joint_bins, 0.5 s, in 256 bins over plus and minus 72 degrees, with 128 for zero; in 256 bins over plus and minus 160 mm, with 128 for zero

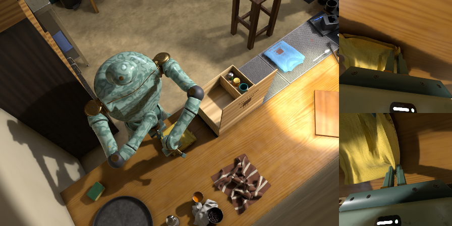R joints 95 16 -93 127 -147 115 73, 366 -19 36, 17 1 -98, -1 -100 -1, 9. L joints 113 5 -111 83 -97 87 47, 495 -16 36, -10 0 -99, 0 -100 0, 9. Torso joints 220. Base. Camera 1054 -156 1650, -43 15 -89, 58 80 -15

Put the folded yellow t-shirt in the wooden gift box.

139 118 139 121 141 137 125 11 140 136 131 136 132 137 123 11 128 128 128 128
